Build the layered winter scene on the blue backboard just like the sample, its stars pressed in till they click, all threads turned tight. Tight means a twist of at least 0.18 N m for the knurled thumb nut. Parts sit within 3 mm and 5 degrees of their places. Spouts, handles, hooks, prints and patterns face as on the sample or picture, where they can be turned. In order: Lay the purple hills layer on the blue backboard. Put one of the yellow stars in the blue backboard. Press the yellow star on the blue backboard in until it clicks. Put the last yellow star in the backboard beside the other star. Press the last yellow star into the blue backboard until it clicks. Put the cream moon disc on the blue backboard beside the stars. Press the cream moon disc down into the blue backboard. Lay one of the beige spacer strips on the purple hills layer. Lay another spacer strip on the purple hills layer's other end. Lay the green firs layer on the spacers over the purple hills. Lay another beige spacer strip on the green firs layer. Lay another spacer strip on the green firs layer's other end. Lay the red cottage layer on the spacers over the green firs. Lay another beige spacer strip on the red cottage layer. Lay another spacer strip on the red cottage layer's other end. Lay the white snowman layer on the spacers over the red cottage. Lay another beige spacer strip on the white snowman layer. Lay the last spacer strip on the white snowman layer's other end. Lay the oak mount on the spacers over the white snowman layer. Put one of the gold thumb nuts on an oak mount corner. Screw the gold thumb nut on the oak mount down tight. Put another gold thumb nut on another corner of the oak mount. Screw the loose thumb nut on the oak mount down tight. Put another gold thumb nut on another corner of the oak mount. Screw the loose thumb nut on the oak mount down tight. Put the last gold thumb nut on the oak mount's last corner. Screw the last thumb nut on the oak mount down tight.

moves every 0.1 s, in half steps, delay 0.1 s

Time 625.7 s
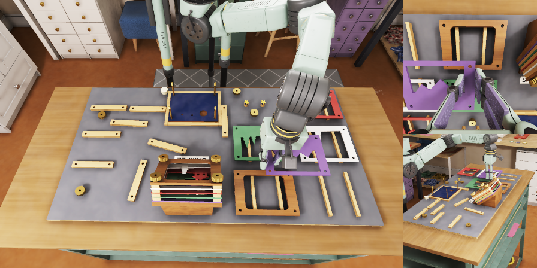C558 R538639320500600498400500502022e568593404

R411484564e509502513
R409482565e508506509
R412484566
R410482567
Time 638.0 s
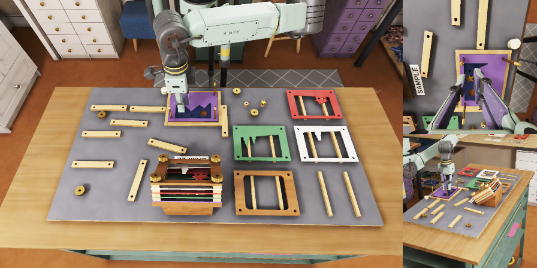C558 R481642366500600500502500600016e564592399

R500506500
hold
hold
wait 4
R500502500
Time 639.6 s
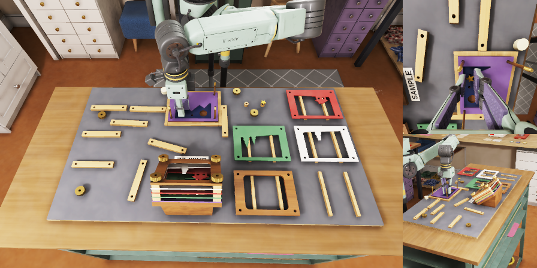C558 R481648366500600500502500600016e565594399

R500510500
R500510500
R500506500
hold
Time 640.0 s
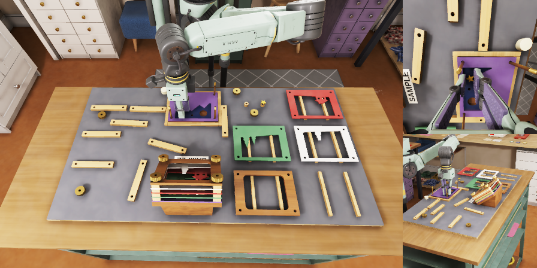C558 R481650366500600500503500600016e565595398

hold
R500500500500500500510
R500500500500500500509
hold
hold
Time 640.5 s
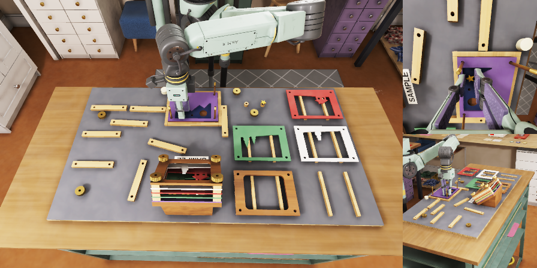C558 R481650366500600500503500600021e565595398

R500498500
R500494500
R500490500
R500488500
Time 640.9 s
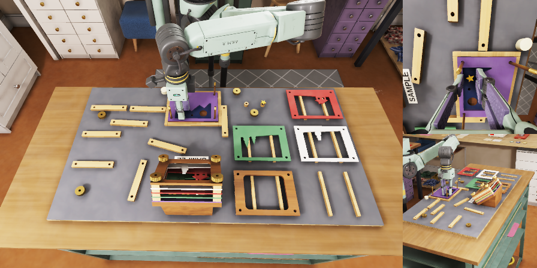C558 R481649366500600500503500600025e565595398

R501490502
hold
hold
R500500500500500500475
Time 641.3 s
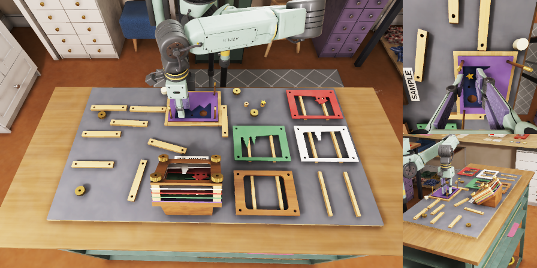C558 R481647367500600500502500600025e565595399

hold
hold
hold
hold
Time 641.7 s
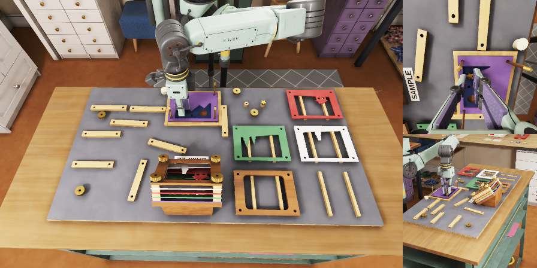C558 R481647367500600500502500600010e565594399

hold
R500502500
R500506500
R500510500
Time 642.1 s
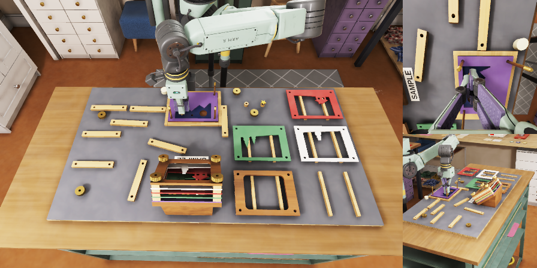C558 R481648367500600500502500600000e565595399

R500512500
R498512501
R500512500
R499514498
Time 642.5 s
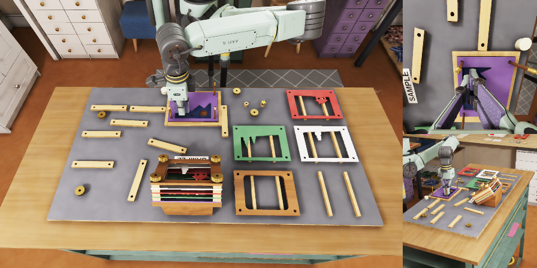C558 R481649367500600500502500600000e565595399

R499520498
R500522500
hold
hold
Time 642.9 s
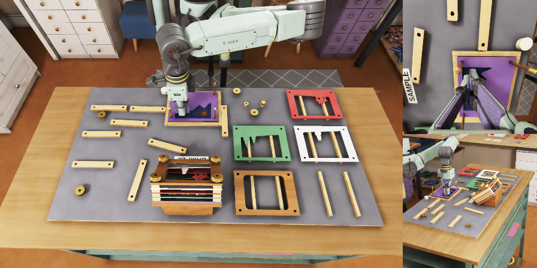C558 R481650367500600499502501600000e565595399

R500508500
R500490500
R510456501
R525422505500500500525
R551416510
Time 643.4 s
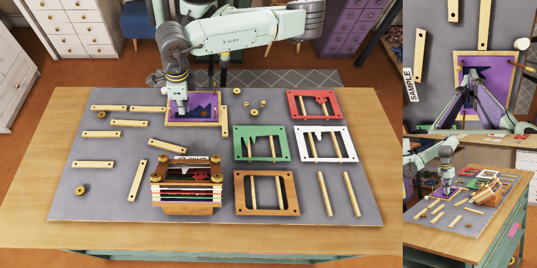C558 R481646367500600500503500600000e565594400

R577432513
R600458515
R609482518
R614500519e543518605
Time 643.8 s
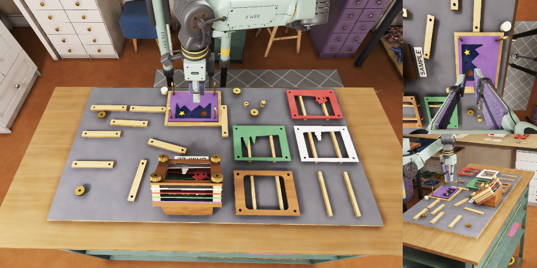C558 R496632369499600499503501600021e573595412

R614508519e531496620
R616508521e523498618
R613508521e514502607
R613514518e509508599
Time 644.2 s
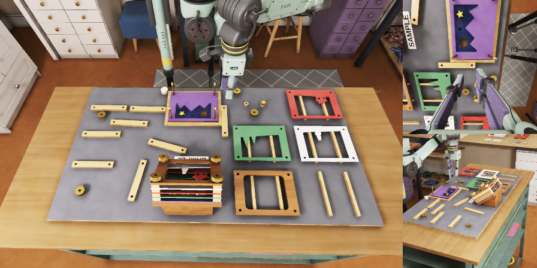C558 R520632373499600500503500600025e581597435

R608520517e502504589
R591532516e497502573
R570542512e498512553
R538538507
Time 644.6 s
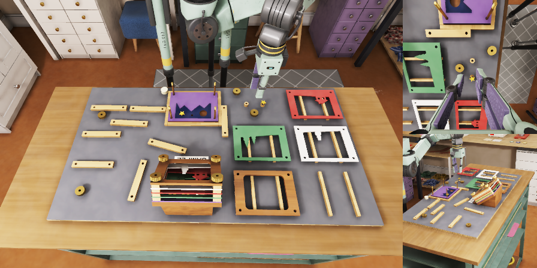C558 R542637376499600500502500600025e582599454

R515530502
R502514499
R500506500
hold
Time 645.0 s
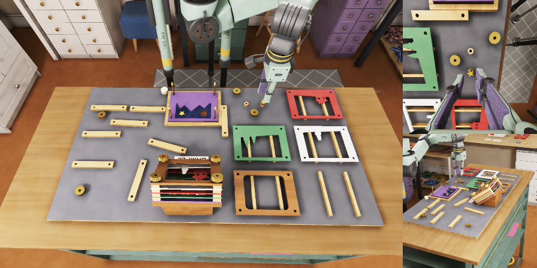C558 R547643377500600500503500600025e583602458

hold
hold
R500508500
R500516500
R500526500
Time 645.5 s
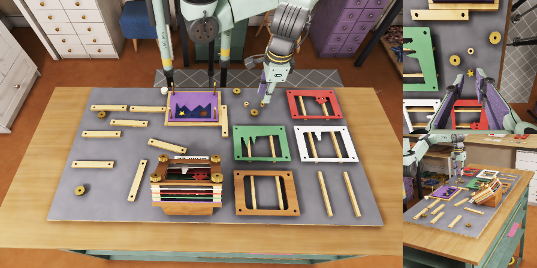C558 R547644377500600500503500600025e583603458

R500530500
R500528500
R500518500
R501510502
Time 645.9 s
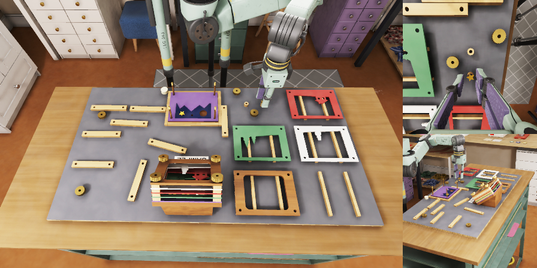C558 R547650377500600500503500600025e584605458

hold
R500500500
R499498498500500500487
hold
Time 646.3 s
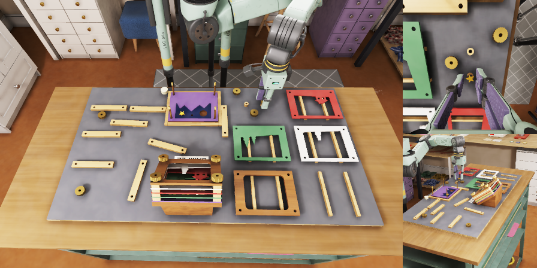C558 R548651377500600500502500600025e584606458

R500500500
hold
hold
hold
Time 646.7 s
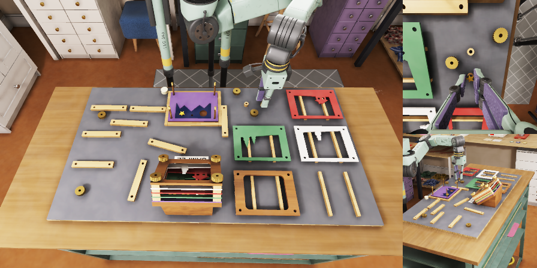C558 R547651377500600500502500600016e584606458

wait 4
R500488500
R497474499
R485452498
R467436493
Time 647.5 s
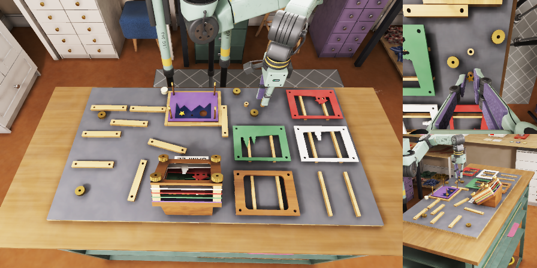C558 R547647377500600500502500600016e583605458

R442438487
R421450484
R407466481e481446441
R399476479
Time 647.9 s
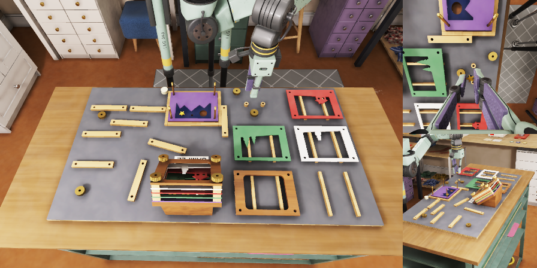C558 R534635374500600500502500600016e581595451

R398486477e484472420
R398490477e484490408
R396494479e482500398
R397498480e475500397
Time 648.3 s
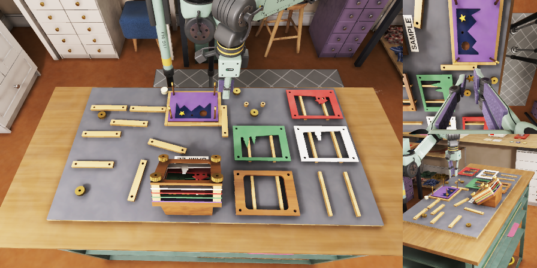C558 R512632370501600500502500600016e577588434

R402512480e471508395
R413530479e472518404
R434546485e478520429
R462554493
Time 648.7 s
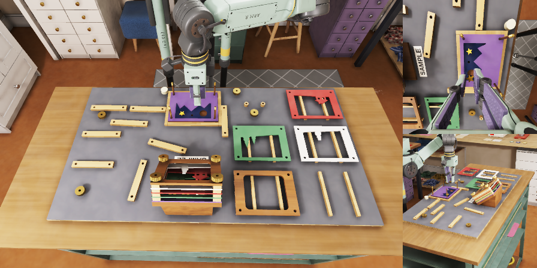C558 R492635366500600500502500600016e570589412

R485546498
R496530498
R500514500
hold
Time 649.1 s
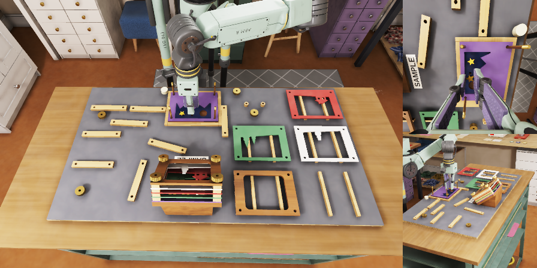C558 R488644366500600500502500600016e569592407

hold
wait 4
R502502499
R502506499
R500508500
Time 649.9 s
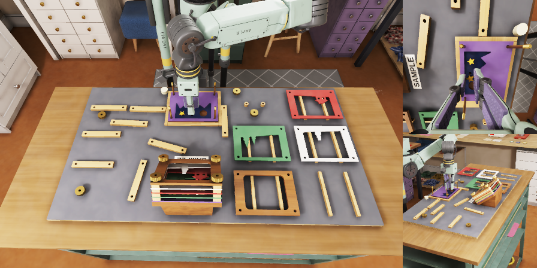C558 R489644366500600500502500600016e569592407

R500510500
R500510500
R500512500
R500512500
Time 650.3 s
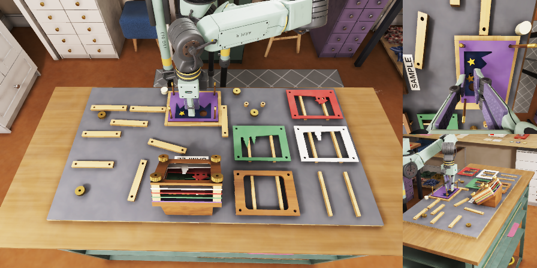C558 R489646366500600500502500600016e569593407

R500512500
R500510500
R500510500
R498508501
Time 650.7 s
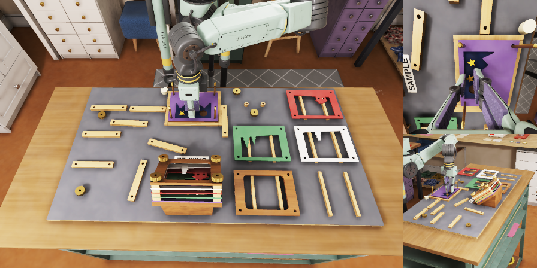C558 R489649366500600500502500600016e569594406

hold
R500502500
hold
hold
R500500500500500500510
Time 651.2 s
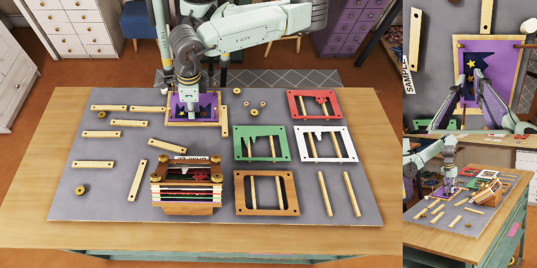C558 R489650366500600500502500600016e570594406

R500500500500500500509
hold
hold
hold
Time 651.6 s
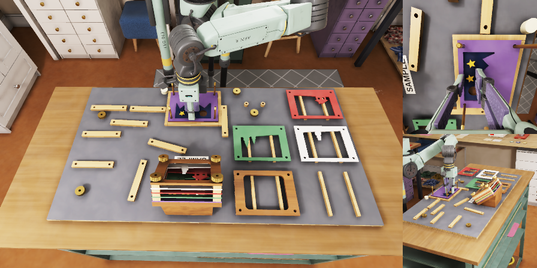C558 R489650366500600500502500600025e570594406

hold
R500496500
R500492500
R500490500
R500488500
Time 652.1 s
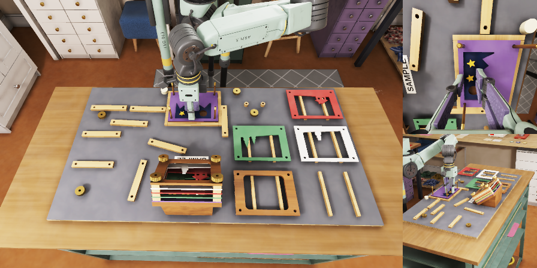C558 R489649366500600500502500600025e569594406

R501490502
hold
hold
R500500500502500499475
